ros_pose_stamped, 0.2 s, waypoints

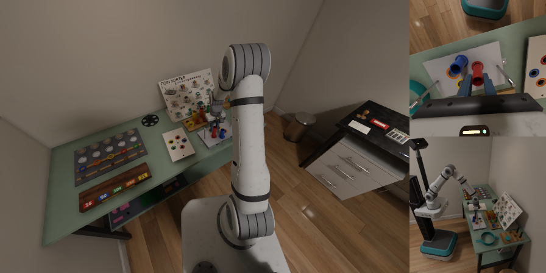R 581 -5 109, 0 1 -100, -24 97 1, 24. Base. Camera 0 139 748, 63 -9 -77, -14 -99 0
pose: {position: {x: 0.5814, y: -0.0051, z: 0.1093}, orientation: {x: -0.120, y: 0.993, z: 0.003, w: 0.001}}
gripper: {position: 0.0243}
base: {forward: 0.0000, left: 0.0000, turn_left: 0.000}

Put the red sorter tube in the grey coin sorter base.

pose: {position: {x: 0.5815, y: -0.0051, z: 0.1040}, orientation: {x: -0.120, y: 0.993, z: 0.003, w: 0.001}}
gripper: {position: 0.0208}
